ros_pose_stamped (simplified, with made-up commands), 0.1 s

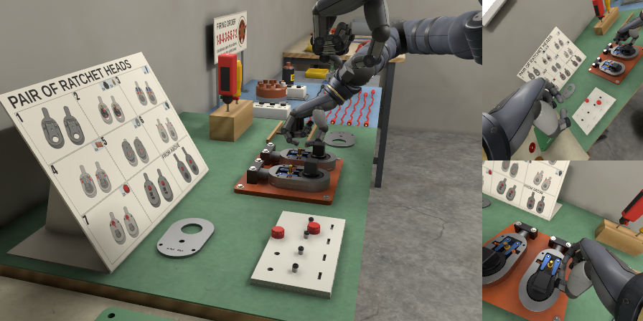R 470 -261 41, 15 31 -94, 94 -35 3, 5, tips 18 32 107, 18 61 108, 7 43 70, -10 41 62, -21 39 56. L 502 160 303, -1 0 -100, -76 65 0, 5, tips 18 -33 106, 18 -62 108, 7 -44 74, -10 -40 66, -22 -39 59. Base. Camera 681 778 422, -6 -93 -37, -100 6 0
right_pose: {position: {x: 0.4702, y: -0.2608, z: 0.0413}, orientation: {x: -0.807, y: -0.563, z: -0.153, w: 0.088}}
right_gripper: {position: 0.0051}
right_thumb: {thumb_x: 0.0179, thumb_y: 0.0321, thumb_z: 0.1066}
right_index: {index_x: 0.0179, index_y: 0.0611, index_z: 0.1081}
right_middle: {middle_x: 0.0065, middle_y: 0.0433, middle_z: 0.0704}
right_ring: {ring_x: -0.0099, ring_y: 0.0412, ring_z: 0.0623}
right_little: {little_x: -0.0214, little_y: 0.0393, little_z: 0.0563}
left_pose: {position: {x: 0.5018, y: 0.1602, z: 0.3027}, orientation: {x: 0.416, y: -0.909, z: -0.001, w: 0.002}}
left_gripper: {position: 0.0046}
left_thumb: {thumb_x: 0.0180, thumb_y: -0.0331, thumb_z: 0.1064}
left_index: {index_x: 0.0178, index_y: -0.0617, index_z: 0.1083}
left_middle: {middle_x: 0.0067, middle_y: -0.0437, middle_z: 0.0739}
left_ring: {ring_x: -0.0096, ring_y: -0.0404, ring_z: 0.0660}
left_little: {little_x: -0.0217, little_y: -0.0394, little_z: 0.0591}
base: {forward: 0.0000, left: 0.0000, turn_left: 0.000}

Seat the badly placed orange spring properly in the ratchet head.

right_pose: {position: {x: 0.4702, y: -0.2597, z: 0.0427}, orientation: {x: -0.807, y: -0.563, z: -0.153, w: 0.088}}
right_gripper: {position: 0.0049}
right_thumb: {thumb_x: 0.0179, thumb_y: 0.0317, thumb_z: 0.1067}
right_index: {index_x: 0.0177, index_y: 0.0604, index_z: 0.1081}
right_middle: {middle_x: 0.0065, middle_y: 0.0435, middle_z: 0.0726}
right_ring: {ring_x: -0.0099, ring_y: 0.0412, ring_z: 0.0635}
right_little: {little_x: -0.0213, little_y: 0.0390, little_z: 0.0585}
left_pose: {position: {x: 0.5019, y: 0.1603, z: 0.3026}, orientation: {x: 0.416, y: -0.909, z: -0.001, w: 0.002}}
left_gripper: {position: 0.0049}
left_thumb: {thumb_x: 0.0179, thumb_y: -0.0322, thumb_z: 0.1066}
left_index: {index_x: 0.0177, index_y: -0.0617, index_z: 0.1083}
left_middle: {middle_x: 0.0067, middle_y: -0.0437, middle_z: 0.0741}
left_ring: {ring_x: -0.0096, ring_y: -0.0404, ring_z: 0.0661}
left_little: {little_x: -0.0215, little_y: -0.0391, little_z: 0.0590}
